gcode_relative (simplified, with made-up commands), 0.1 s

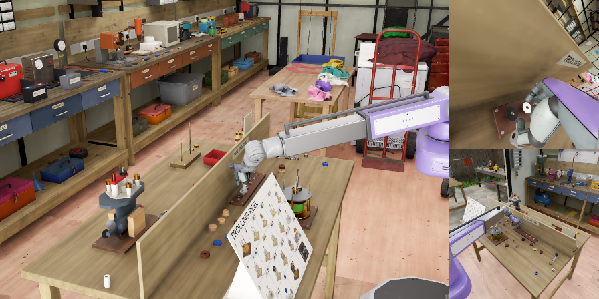R 788 307 57, 0 1 -100, 61 -79 -1, 19, tips 17 21 105, 17 75 105, 7 36 86, -8 31 79, -18 32 71. Base. Camera 218 1976 907, 33 -87 -36, -93 -36 0

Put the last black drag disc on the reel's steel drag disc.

G91 G1 X0.9 Y0.9 Z-8.1 A-0.2 B0.2 C-2.1 S19.1
